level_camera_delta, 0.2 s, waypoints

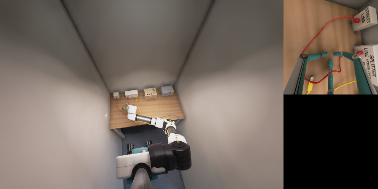R -170 1206 517, -27 87 42, 50 -25 83, 21, tips 0 -18 200, 15 8 199, -14 8 199. Base. Camera 1225, 0 86 51, 100 0 0

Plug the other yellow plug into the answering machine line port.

R500500500500500500505t500498500i501500500m497502500 B500500500
